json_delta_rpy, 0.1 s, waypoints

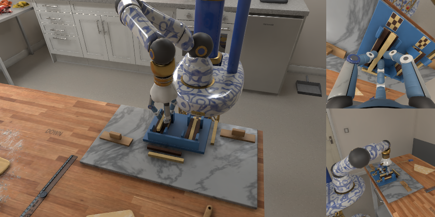R 415 -57 82, -1 0 -100, 1 100 0, 15, tips 0 -16 147, 13 8 146, -12 8 146. Base. Camera 1013 133 625, -74 -24 -63, -29 96 -3

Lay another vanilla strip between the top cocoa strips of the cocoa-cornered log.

{"arm": {"position": {"x": 0.0, "y": -0.2, "z": -3.6}, "rotation": {"roll": 0.0, "pitch": -0.5, "yaw": -0.2}, "grip": 0.08, "thumb": {"thumb_x": 0.0, "thumb_y": 2.6, "thumb_z": -1.0}, "index": {"index_x": -0.7, "index_y": -1.4, "index_z": -0.7}, "middle": {"middle_x": 0.3, "middle_y": -1.3, "middle_z": -0.3}}, "base": {"forward": 0.2, "left": 0.2, "turn_left": 0.0}}
